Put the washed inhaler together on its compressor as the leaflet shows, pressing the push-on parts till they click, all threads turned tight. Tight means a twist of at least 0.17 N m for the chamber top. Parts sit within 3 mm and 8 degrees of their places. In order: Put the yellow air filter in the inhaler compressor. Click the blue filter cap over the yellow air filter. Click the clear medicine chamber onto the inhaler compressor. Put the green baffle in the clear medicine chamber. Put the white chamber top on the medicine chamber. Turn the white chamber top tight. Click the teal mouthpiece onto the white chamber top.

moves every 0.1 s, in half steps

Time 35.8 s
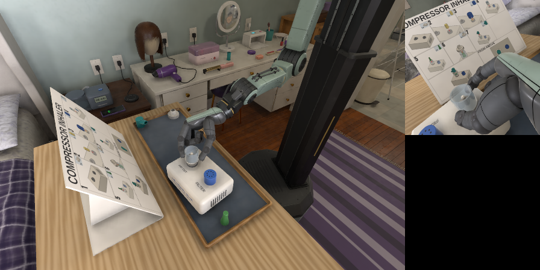C542 R493617359481559422403504526024t528526649i533584651m508554576r487552568e594588461

Rt500499500i501499500
Rt498496500i498503500m500499503r500499503
Rt495494500i494507499m500499507r500497507
Rt494496500i487508498r500497508
Rt495498500i491505499m500500507r500498508
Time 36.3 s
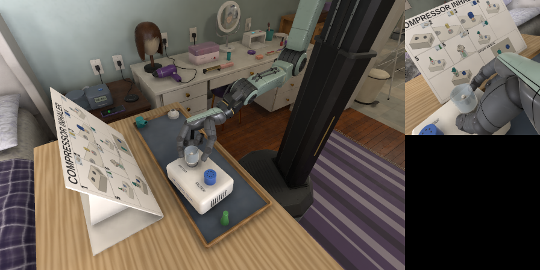C542 R494617359481559422403503526032t523521649i524592650m508553582r487549575e594588461

Rt496500500i493501500m500500507r500499505
Ri498499500m500500506r500500503
Rr500500502
Ri499499500m500500502
hold
R500498500
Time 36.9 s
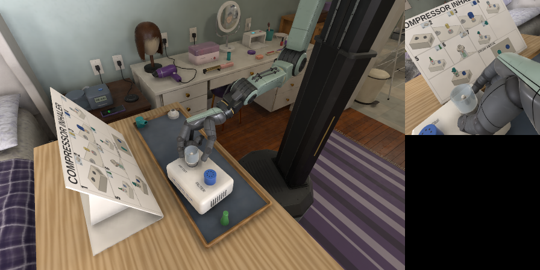C542 R493617359481559422403503526031t520521649i520591650m508553589r487549580e594588461

R501484504
R501468504502498500500
R503450503504494499500
R502436498508488498500t500501500i500499500
R500424490516476497500
